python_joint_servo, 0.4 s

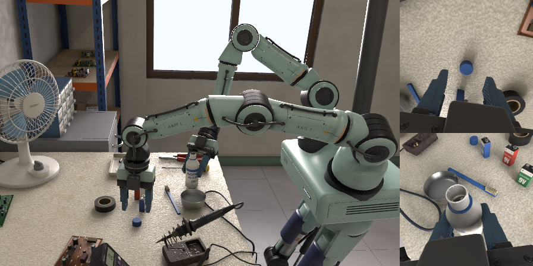R joints 4 42 -14 121 -80 -44 7, 406 -88 58, 41 71 -58, 87 -50 1, 43. L joints -9 70 -10 39 -12 68 89, 580 119 64, 1 0 -100, 98 -17 1, 56. Torso joints 333. Camera 528 1019 686, -11 -91 -40, -99 10 5
right.servo_j([0.067, 0.739, -0.240, 2.115, -1.400, -0.772, 0.121])
right.gripper.move(0.043)
left.servo_j([-0.164, 1.219, -0.180, 0.688, -0.203, 1.193, 1.557])
left.gripper.move(0.056)
torso.move(0.333)

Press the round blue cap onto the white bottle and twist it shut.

right.servo_j([0.069, 0.743, -0.239, 2.109, -1.410, -0.775, 0.135])
right.gripper.move(0.033)
left.servo_j([-0.140, 1.298, -0.181, 0.646, -0.200, 1.153, 1.554])
left.gripper.move(0.044)
